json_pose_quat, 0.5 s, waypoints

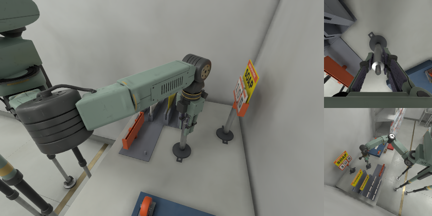R 751 139 137, 0 0 -100, 79 -61 0, 24. Base. Camera 760 -304 562, -19 77 -61, 97 25 2
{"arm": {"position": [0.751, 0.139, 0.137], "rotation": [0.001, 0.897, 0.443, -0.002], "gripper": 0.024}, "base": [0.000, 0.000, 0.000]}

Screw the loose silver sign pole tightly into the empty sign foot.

{"arm": {"position": [0.749, 0.140, 0.137], "rotation": [0.002, 0.980, 0.201, -0.003], "gripper": 0.018}}
